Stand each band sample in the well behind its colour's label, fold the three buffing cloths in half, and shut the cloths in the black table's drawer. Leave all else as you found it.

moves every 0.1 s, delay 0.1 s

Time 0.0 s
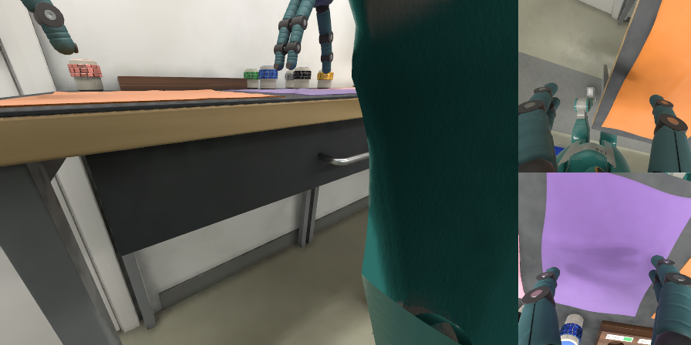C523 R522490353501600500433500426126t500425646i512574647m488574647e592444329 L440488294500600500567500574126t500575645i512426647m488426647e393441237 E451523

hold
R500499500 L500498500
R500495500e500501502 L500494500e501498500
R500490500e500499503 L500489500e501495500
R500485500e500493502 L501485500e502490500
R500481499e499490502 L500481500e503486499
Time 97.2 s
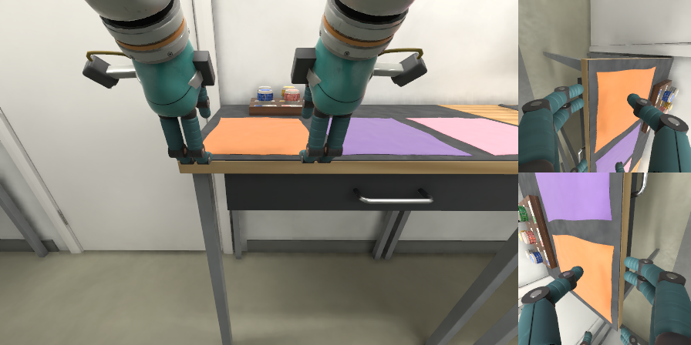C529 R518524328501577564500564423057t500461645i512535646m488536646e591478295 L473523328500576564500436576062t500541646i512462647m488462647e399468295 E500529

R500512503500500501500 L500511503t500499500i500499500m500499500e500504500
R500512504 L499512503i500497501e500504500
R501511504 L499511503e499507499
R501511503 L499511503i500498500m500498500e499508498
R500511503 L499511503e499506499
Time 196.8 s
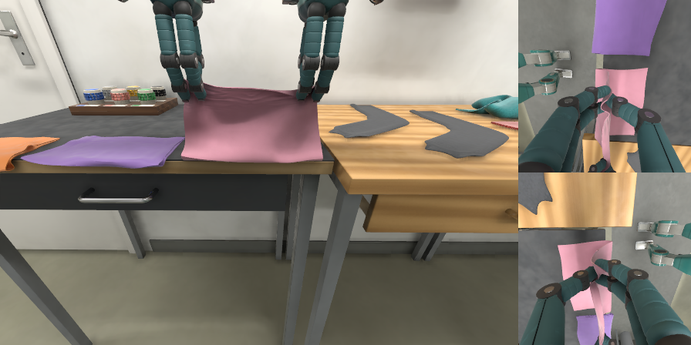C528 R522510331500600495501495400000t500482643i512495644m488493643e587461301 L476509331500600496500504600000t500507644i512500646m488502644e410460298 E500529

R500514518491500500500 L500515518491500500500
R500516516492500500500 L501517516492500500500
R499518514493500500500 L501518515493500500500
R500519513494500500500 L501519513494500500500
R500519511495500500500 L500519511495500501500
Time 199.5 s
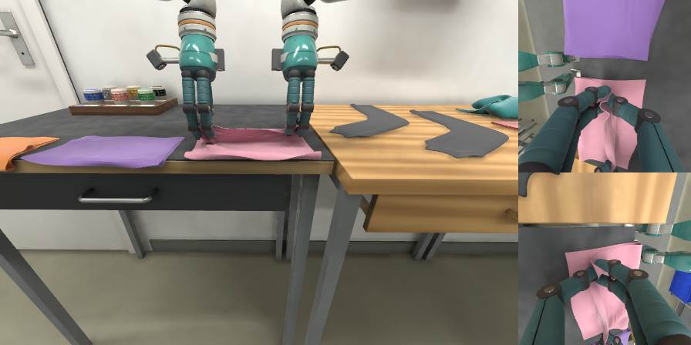C528 R521528344500596474501474404000t500482643i512495644m488493643e569470304 L475527341500596474500526596000t500507644i512500646m488502644e424470302 E500529

hold
hold
hold
R500500501t500519491i500487491m500489492 L500500501t500477486i500518489m500515491
R500500502t500513496i500499497m500501498 L500500502t500487493i500508494m500505496
R500500503t500506501i500514502m500516503 L500500503t500502499i500491499m500490501
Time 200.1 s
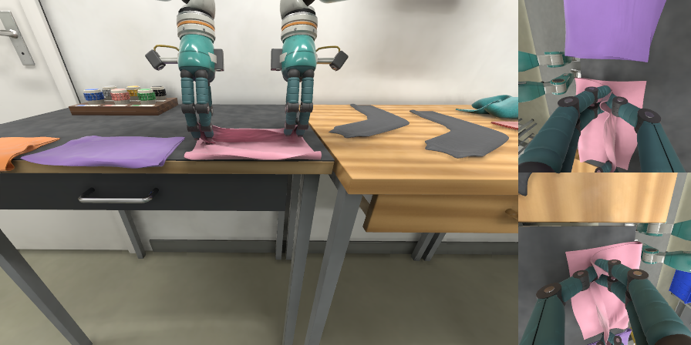C528 R520527345500596474501474404000t500483643i512495644m488493643e569470304 L475527341500596473500527596000t500507644i512500646m488502644e423470302 E500529

R500500504t500501503i500520503m500522504 L500500503t500504501i500490500m500489502
R500500504t500497503i500521503m500523504 L500500504t500513502i500483501m500480503
R500499504t500496502i500512502m500514502 L500499504t500509502i500488501m500486502
R500499505t500495500i500508500m500508500 L501498505t500510501i500489501m500488501
R500498506i500503500m500502500 L501497506t500504500i500496500m500496500
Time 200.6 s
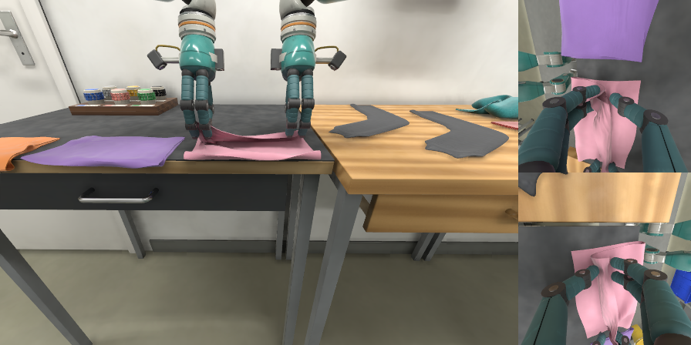C528 R520527347500596474501474404017t500483646i512517647m488518647e567470305 L475527343500596473500527596015t500517646i512484646m488484646e425470303 E500529

R500497506t500494500i500505500m500504500 L500497506t500506500i500495500m500495500
R500496507t500496500i500503500m500503500 L499496506
R500495507t500494500i500506500m500506500 L499495507t500506500i500494500m500495500
R499493507t500497500i500503500m500503500 L500493507t500504500i500496500
R499492506t500494500i500506500m500506500 L501492506t500505500i500494500m500495500
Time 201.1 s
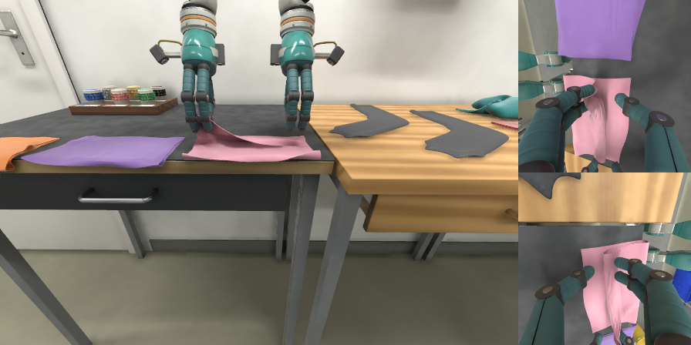C528 R521525350500596474501474404030t500476646i512523647m488523647e563468305 L475524347500596473499527596030t500524646i512477646m488477647e428468303 E500529

R500491504t500497500i500504500m500503500 L500490505i500496500m500496500
R501489502t500494500i500506500m500506500 L500488503t500505500i500494500m500494500
R500486501t500497500i500503500m500503500 L500487500i500497500m500496500
R500485498t500494500i500506500m500506500 L500486497t500506500i500494500m500494500
R500485494t500497500i500503500m500503500 L500485494t500504500i500497500m500496500
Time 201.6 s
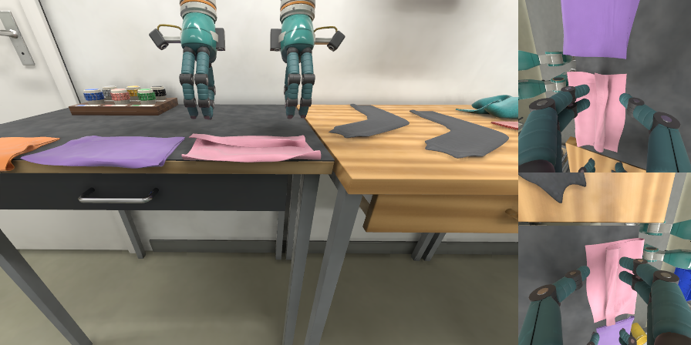C528 R520519352500597474501474403042t500470646i512529647m488529647e561465305 L475518348500596473500527596043t500531646i512471646m488471647e430465304 E500529

R501486491t500494500i500506500m500506500 L500486491t500506500i500494500m500494500
R500488490 L500488490e490490498
R500493493 L500493494
L500498498
Rm500501500
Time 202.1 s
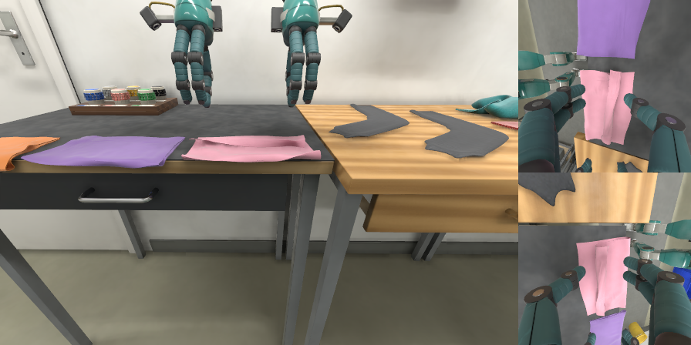C528 R520513348500597474501474403054t500464646i512535647m488535647e565462305 L475512344500596474500526596055t500537646i512465646m488465647e426461303 E500529

Ri500501500
hold
R500500499501500500500 L500500499502500500500
R499500498503500500500 L501500499504500500500
R498500496507500500500 L502500499506499500500
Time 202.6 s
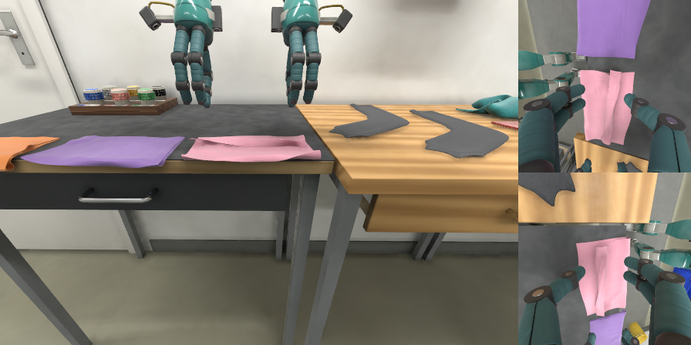C528 R520513348500597475501475403055t500463646i512536647m488535647e566462305 L475512344500597475500525597055t500537646i512464646m488464647e426461303 E500529

R498501494510500500500 L504501498509500500500
R498504493512501500500 L504503497512500500500
R497506493513501500500 L504505496513500500500
R497507493513500501500 L503507497514500500500
R497508494514500501500 L503509497514500500500
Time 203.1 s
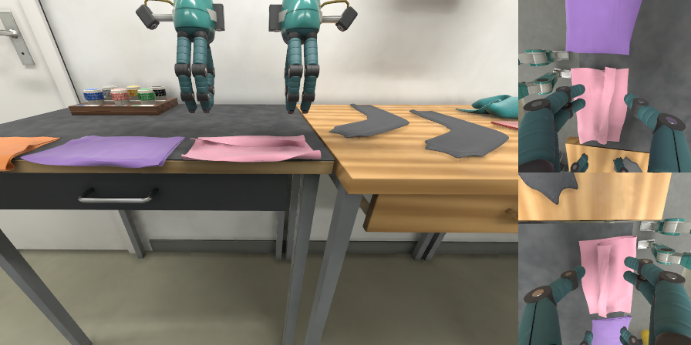C528 R519515345501600496501496400055t500463646i512536647m488535647e576463304 L477514343500600495499505600055t500537646i512464646m488464647e419460301 E500529

R498510494514500500500 L503510497514500499500
R499510495514500500500 L502510498514500499500
R499511497513500501500 L501512498513500500500
R499513498512500501500 L501513498512500500500
R500516498507500500500 L500516499508500500500
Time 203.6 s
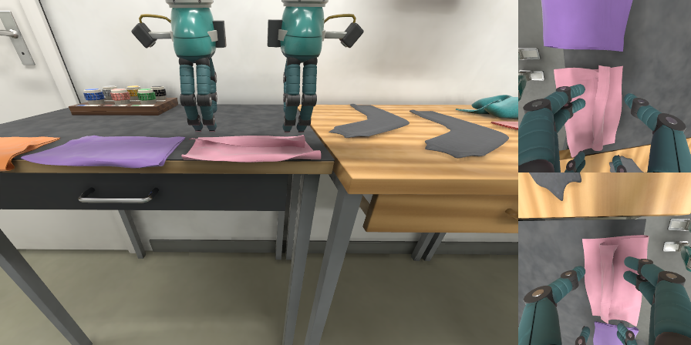C528 R518521343500597524501524403055t500463646i512536647m488535647e586465301 L478521343500597524499476597055t500537646i512464646m488464647e410463298 E500529

R500517499502500500500 L500518499
R499514500 L500515500
R500509501 L500509500
R500505500
L500501500
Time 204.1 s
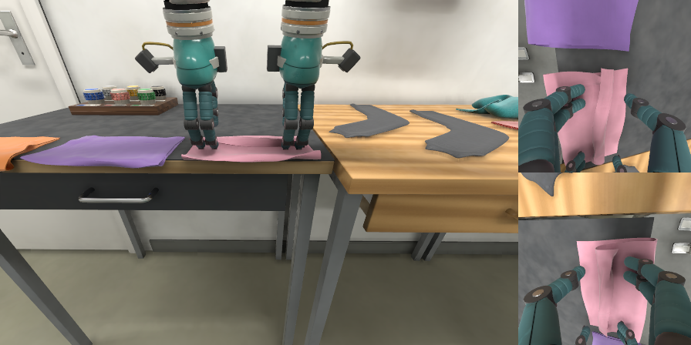C528 R518527343500597525501525403055t500463646i512536647m488535647e586469301 L478527343500597526499474597055t500537646i512464646m488464647e410466298 E500529

hold
hold
R500500501
R500500502 L500501502
R499501504501501501500 L500502504
R499501505 L501502505
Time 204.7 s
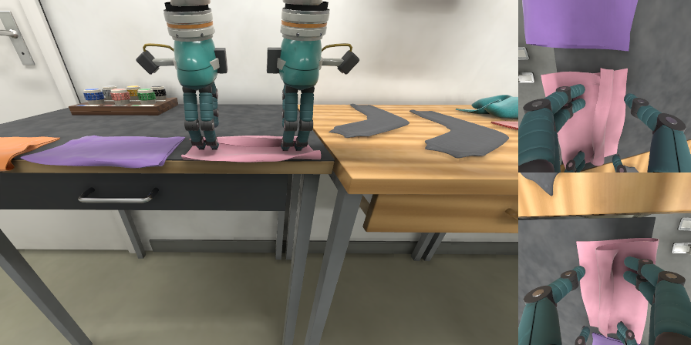C528 R518528344500597525501525403055t500463646i512536647m488535647e586469301 L478527343500597526499474597055t500537646i512464646m488464647e410466298 E500529

R500501507 L501501506
R500500508 L500500508
R500500508 L500500508
R499500508 L500500508
R499500508 L500500508
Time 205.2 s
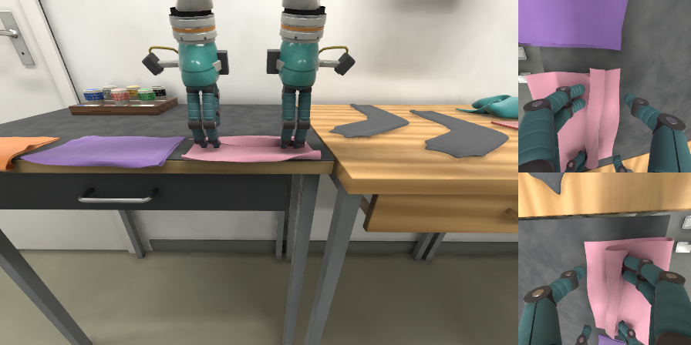C528 R518528348500597526500526403055t500463646i512536647m488535647e585469301 L478528347500597526499474597055t500537646i512464646m488464647e411467299 E500529

R500500508 L500500509
R500500508 L500500508
R500500508 L500500508
R500500508 L500500508
R500500508 L500500508
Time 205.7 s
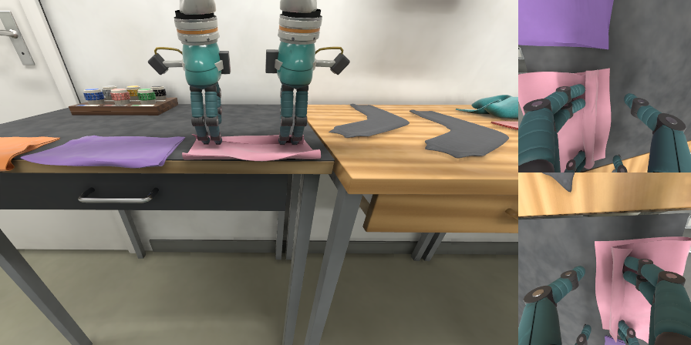C528 R518528352500597526500526403055t500463646i512536647m488535647e583469302 L478528351500597526499474597055t500537646i512464646m488464647e413467299 E500529

R499500507 L500500508
R499500506 L500500507
R500500505 L500500504
L500500502
R500500501 L500500501
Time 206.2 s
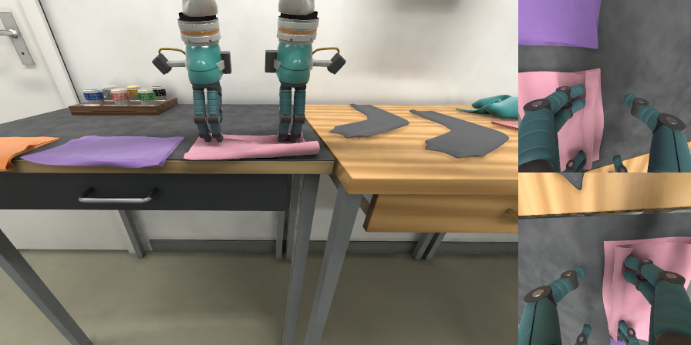C528 R517528355500597526500526403055t500463646i512536647m488535647e581469302 L478528355500597526499474597055t500537646i512464646m488464647e415467300 E500529

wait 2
R500499500t500504500i500496500m500495500 L500499500t500496500i500504500m500504500
R500497499t500512500i500488500m500488500 L500497499t500488500i500512500m500512500
R500495498t500512500i500488500m500488500 L500494498t500488500m500512500
R501493497499499500500t500513500i500488500m500487500 L500493497t500487500i500512500m500512500
R501495497498499500500t500513500i500487500m500487500 L500495497498500500500t500487500i500512500m500512500
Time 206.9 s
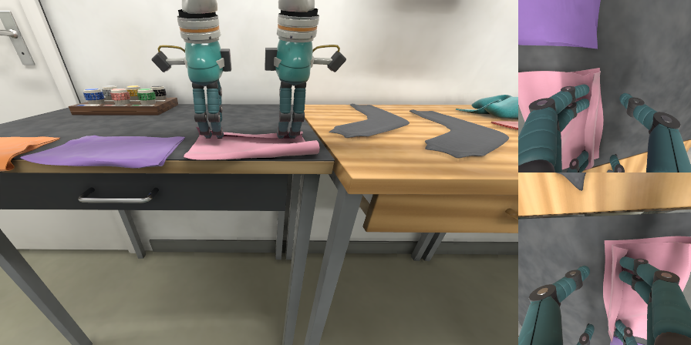C528 R517527355500596526500526404038t500472646i512527647m488527647e581469302 L478527355500597526499474597038t500528646i512473647m488473647e415466300 E500529

R500498497497500500500t500509500i500491500m500492500 L499498497496500500500t500488500i500512500m500512500
R500500496496500500500t500508497i500493498m500493498 L499500496496500500500t500495498i500503499m500504499
R501500495496500500500t500503500i500496500m500496500 L500500495496500500500t500487494i500510496m500511496
R502500494496500499500t500507497i500494498m500494498 L500500495496500500500t500497499i500502499m500503499
R502500494495500499500t500516493i500487495m500487495 L499500495496500500500t500488496i500509497m500509497
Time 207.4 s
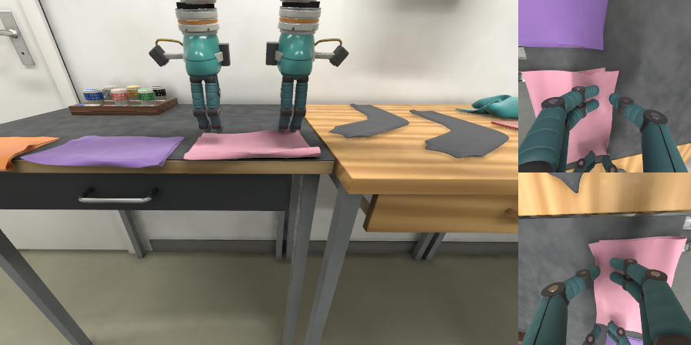C528 R518526353499598521501521402012t500486644i512515646m488514646e581468302 L478525352500598520499480598011t500513644i512485645m488486646e415466300 E500529

R501500494496500500500t500502499i500498499m500497499 L499500495496500500500t500483492i500514495m500514495
R502500494496500500500t500507498i500494498m500493498 L498501495496500500500t500505503i500499502m500498502
R503500494496500500500t500491505i500506503m500506503 L499500494495500500500
R502500494496500500500 L499500495495500500500t500511505
R501501494496500500500 L500500495496500500500
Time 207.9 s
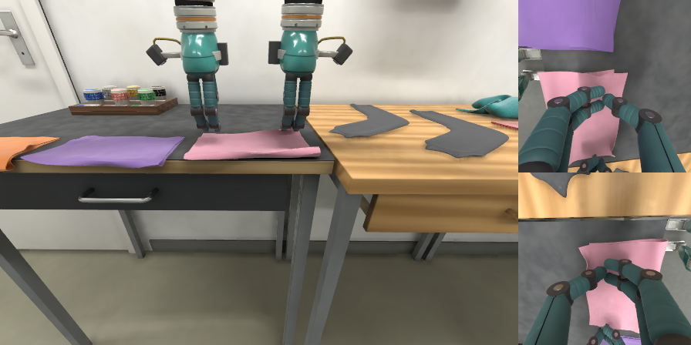C528 R519526349500599513501513401000t500494642i512507644m488506644e581468302 L477525349500599512499488599001t500509644i512491645m488491645e415466300 E500529

R501501495495500500500i500502501 L499501496496500500500
R501500496495500500500 L499501497496500500500
R501500497496500500500 L499500497496500500500
R501502499497500500500 L500501498496500500500
R501503500497500500500 L500503500497500500500
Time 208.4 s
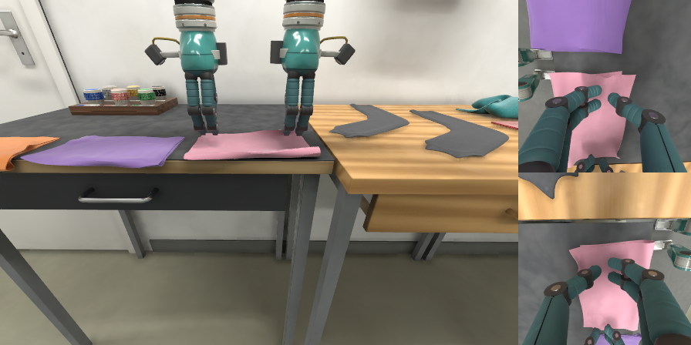C528 R519526346500600505501505400009t500487646i512513646m488512646e580468302 L477526347500600505499495600008t500513645i512488646m488488647e416466300 E500529

R501506501 L500505502
R500507502 L499507502499500500500
R499506502 L500506502
R500504501 L500504501
L500502501
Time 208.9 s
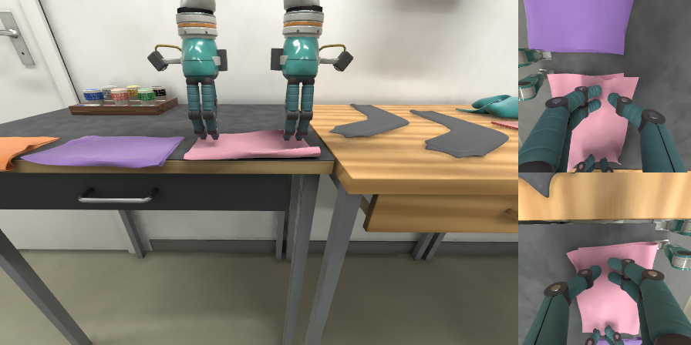C528 R520529347500600502501502400009t500487646i512513646m488512646e579470303 L477528347500600501499499600008t500513645i512488646m488488647e418468301 E500529

hold
hold
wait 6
R499502500 L500502500
R499504500 L500504500
R500505500 L500505500
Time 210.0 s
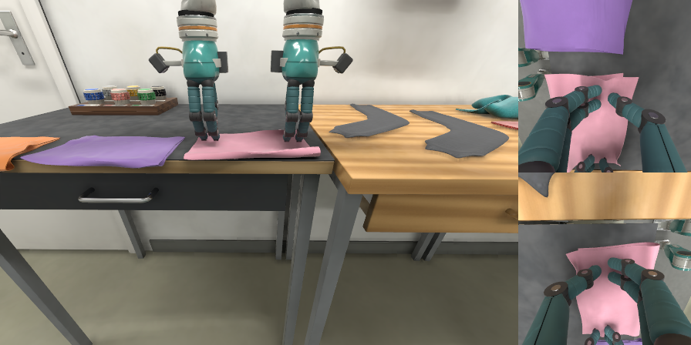C528 R520529347500600502501502400009t500487646i512513646m488512646e579470303 L477529348500600501499499600008t500513645i512488646m488488647e418468301 E500529

R500505501 L500504500
R500504501 L500504500
R500503500
hold
Rm500501500
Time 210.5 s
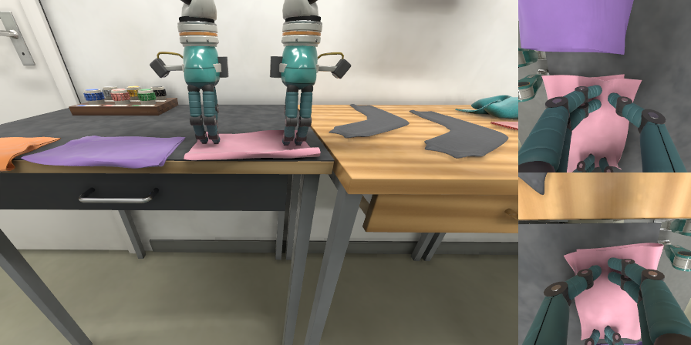C528 R520531347500600502501502400009t500487646i512512646m488512646e579471303 L477530348500600502499498600008t500513645i512488646m488488646e418469301 E500529

R500502499i500500501 L500502498i500499501
R500502497 L500502496
R500501496 L500501495
R500501495 L500501494i500497501m500499500
R500501495i500503501 L500501494
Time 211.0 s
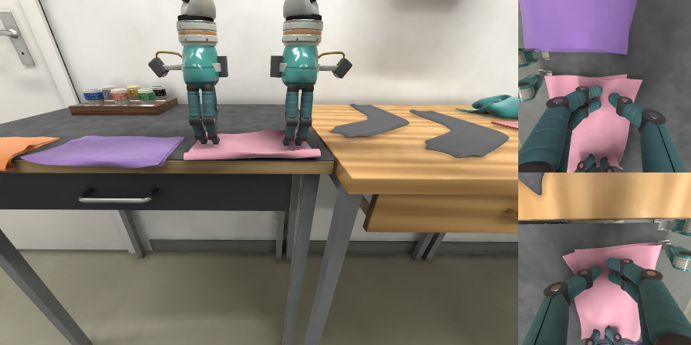C528 R520531346500600502501502400008t500486646i512510646m488512646e580471302 L477530346500600502499498600008t500514646i512489646m488488646e417469301 E500529

R501501495 L500501494
R501501495i500504501 L500501494i500497501
R500501495 L500501495
R500501495 L500501495i500496501
R500501495t500500499i500504501 L500501495i500496502
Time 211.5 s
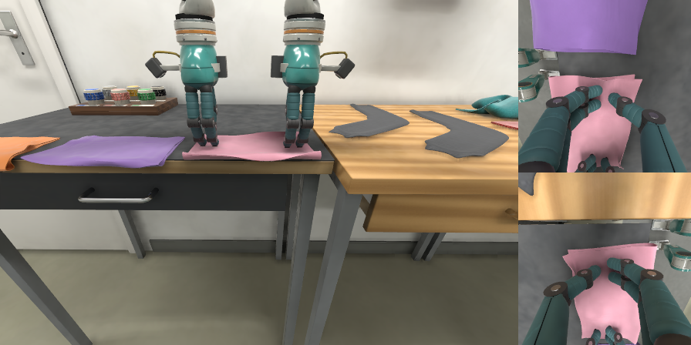C528 R520531344500600502501502400009t500486646i512511646m488512646e581471302 L477530344500600502499498600008t500514646i512489646m488488646e416469300 E500529

R501502495 L500501494
R501502495 L500501494i500496502
R500501497i500504502
Rt500502500i500501501m500499500
Rt500506498i500497499m500496499 Li500495502
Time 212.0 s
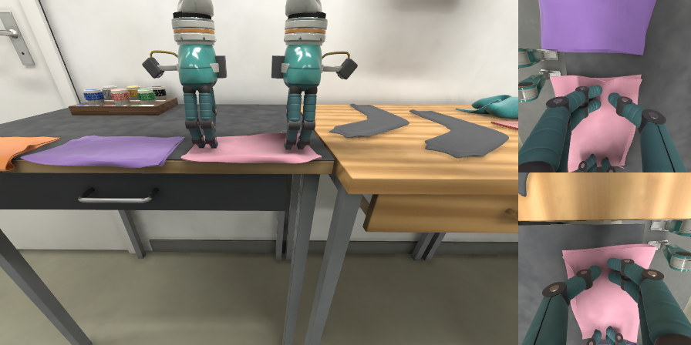C528 R520531342500600502501502400009t500486645i512512646m488512646e582471302 L477530342500600502499498600008t500514646i512489646m488488646e415469300 E500529

Rt500510496i500493497m500492497
Li500494502
Rt500504499i500496499m500496499
R500500500t500499501i500500501m500500501
Rt500497502i500502501m500502501
Rt500492503i500506502m500507502
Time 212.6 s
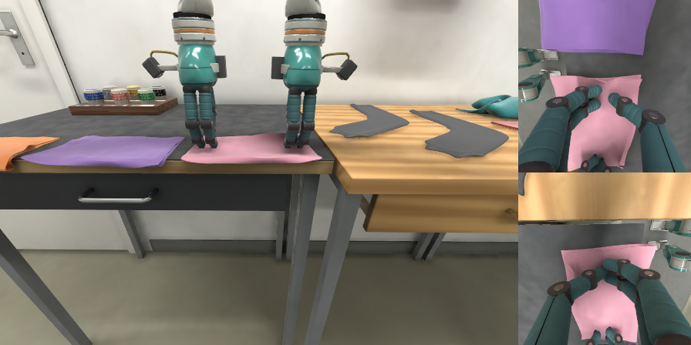C528 R520531342500600502501502400000t500494642i512506644m488506645e582471302 L477530342500600502499498600009t500514646i512488647m488488646e414469300 E500529

Rt500492503i500507502
R500499500 L500500499
R500498500t500494501i500507502m500505501 L500499499i500494501
R500497500t500495501 L500498500
R500496500i500506501m500504500 L500496500t500502500i500494501m500498500
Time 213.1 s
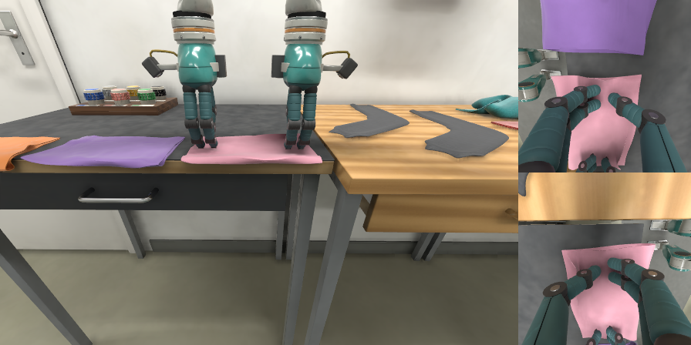C528 R520531342500600502501502400013t500484646i512514647m488514646e582471302 L477530341500600501499499600010t500514646i512484647m488487646e414469300 E500529

R500494500i500502500 L500494500
R500492500t500497500i500503500m500504500 L500492500t500504500i500499499m500496500
R500491499 L500491499i500501499
R500489497t500496500i500504500m500505501 L500489497t500505500i500499499m500495500
R500487496m500503500 L500487496
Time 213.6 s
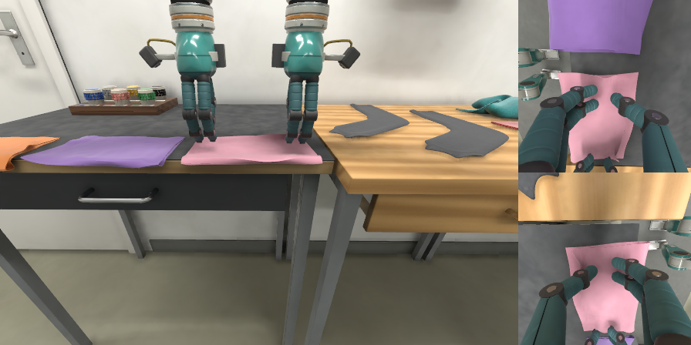C528 R520527341500600502501502400020t500481646i512518647m488518647e583469302 L477526341500600501499499600017t500518646i512482647m488484646e414467300 E500529

R501487496t500495500i500505500m500505500 L500487495t500505500i500496500m500495500
R501487495 L500487495
R501488495t500495500i500505500m500505500 L500488495t500504500i500496500m500495500
R500491495 L500491495
R500495496 L499495496
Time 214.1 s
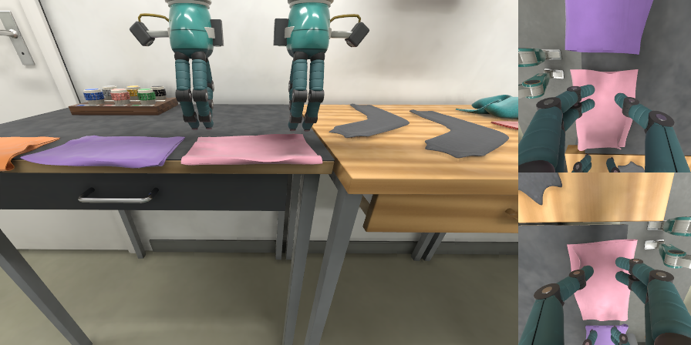C528 R520520339499600502501502400033t500475646i512524647m488524647e584466302 L477519338500600502499498600029t500524646i512477647m488478646e413464299 E500529

R500498498 L500498498
hold
L500500500
hold
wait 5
B497500500
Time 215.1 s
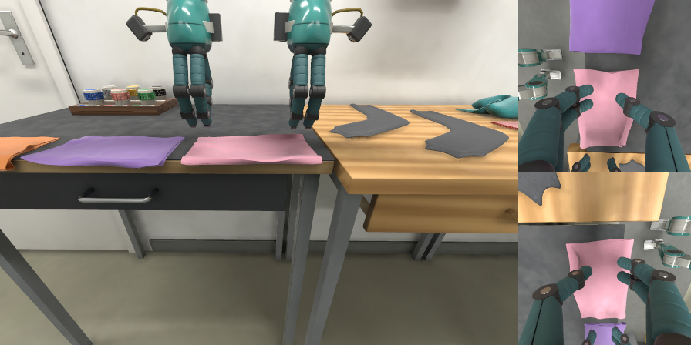C528 R520519338499600502501502400035t500473646i512526647m488526647e584465301 L477518338500600501499499600031t500525646i512476647m488476646e412463299 E500529

B487500500
R500499499500499499500 B472500501
B458500501
B449500501
B446500501
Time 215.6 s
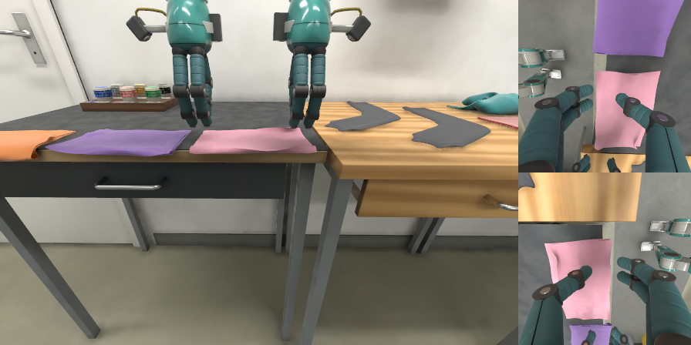C529 R519521334500600502500502400035t500473646i512526647m488526647e583467300 L477520334500600501501499600031t500525646i512476647m488476646e412465300 E500529

B451500501
B462500500
B476500500
hold
hold
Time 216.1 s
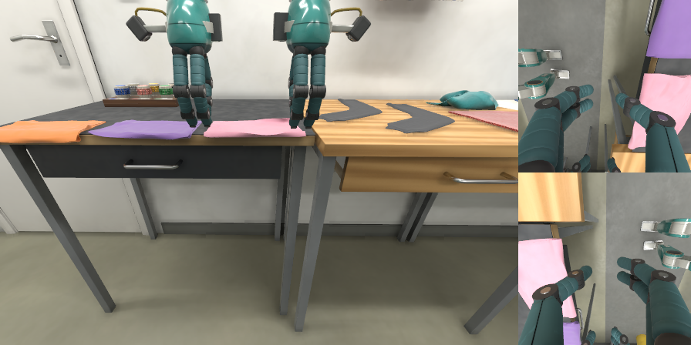C529 R518520338500600502501502400035t500473646i512526647m488526647e582467302 L476520338500600502500498600031t500525646i512476647m488476646e411465301 E500529

hold
hold
hold
hold
hold
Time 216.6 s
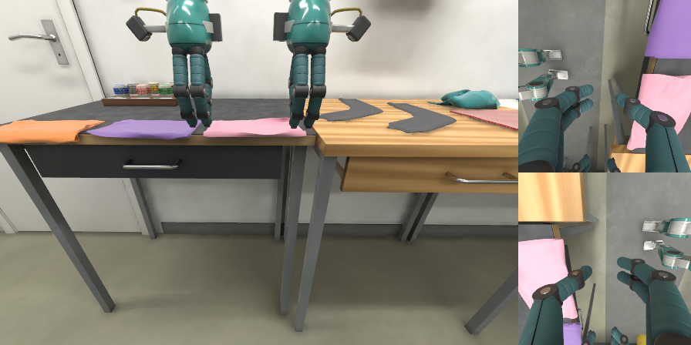C529 R518521338500600502501502400035t500473646i512526647m488526647e582467301 L476520338500600501500499600031t500525646i512476647m488476646e411465300 E500529

L498501500501501500500
L495502499503502499500
L491505499506504499500
L488507499508507499500
L484509500510509498500
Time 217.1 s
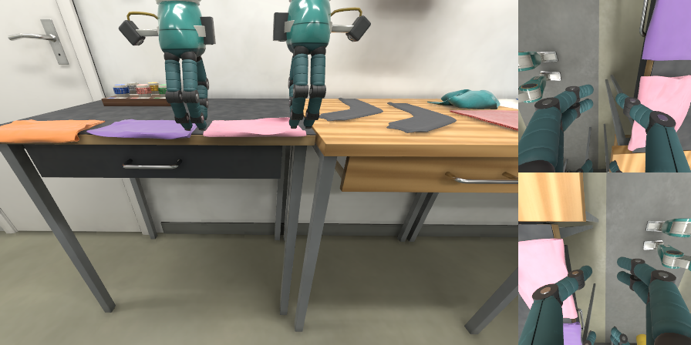C529 R518521338500600502501502400035t500473646i512526647m488526647e582467301 L473522338501600508505492600031t500525646i512476647m488476646e407465299 E500529

L482511500511509497500
L482512499512509497500
L482511499512510498500
L482511499512510498500
L482512500512509498500
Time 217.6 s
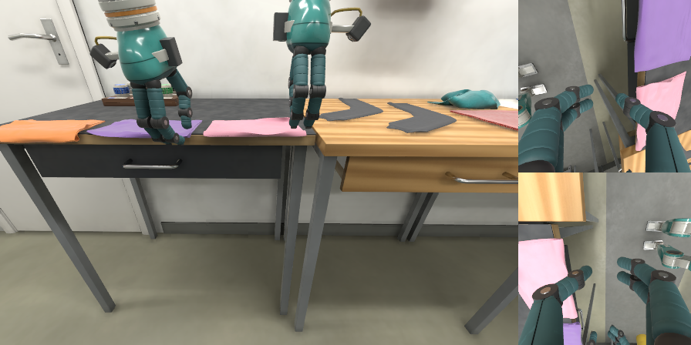C529 R518521338500600502501502400035t500473646i512526647m488526647e582467301 L463527338509596528522471593031t500525646i512476647m488476646e393468290 E500529

L483513500511509498500
L483513500512509497500
L483513500513507496500
L483514500513505495500
L483514500513504494500
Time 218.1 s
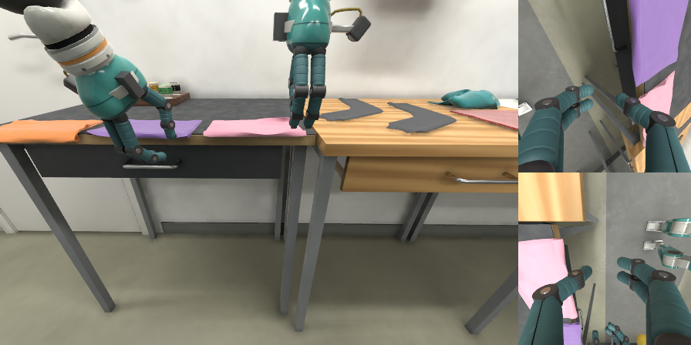C529 R518521338500600502501502400035t500473646i512526647m488526647e582467301 L454534339520586547533449579031t500525646i512476647m488476646e379470278 E500529

L482515500514503493500
L483515500514503493500
L484516501514503493500
L485516502514503493500
L487514501513503494500e490529470
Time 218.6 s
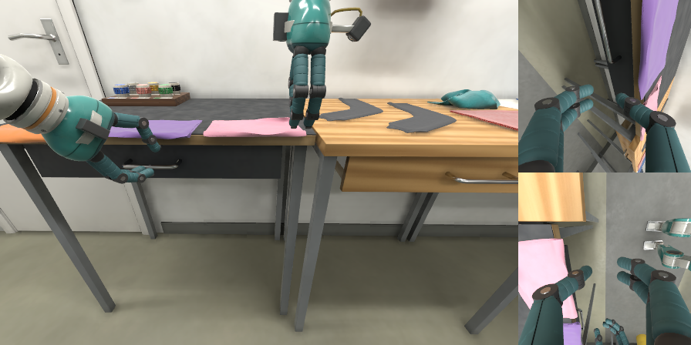C529 R518521338500600502501502400035t500473646i512526647m488526647e582467301 L445542340533568566529427561031t500525646i512476647m488476646e369475263 E500529

L491512501512502495500e494545466
L492509501510500496500e499553462
L491509501509498497500e505555461
L491508502509495497500e516564457
L491510503510491497500e533578450
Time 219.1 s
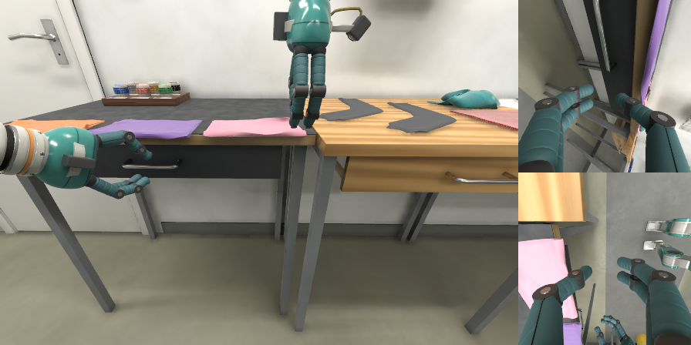C529 R518521338500600502501502400035t500473646i512526647m488526647e582467301 L441547340539551577524414545031t500525646i512476647m488476646e367498245 E500529

L489511503511488498500e551582447
L489511502511488498500e564574450
L490511502510488498500e573562458
L492510503511488498500e576548467
L494510504511488498500e574535477
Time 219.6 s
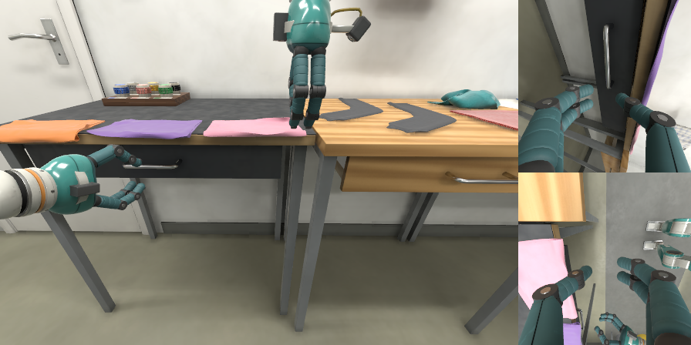C529 R518521338500600502501502400035t500473646i512526647m488526647e582467301 L435553342524534591511406532031t500525646i512476647m488476646e394536219 E500529

L495510504511488497500e568524485
L496508505511488497500e561516491
L496508505511488498500e554510497
L498507510509491498500e540506506
L498506517507494498500
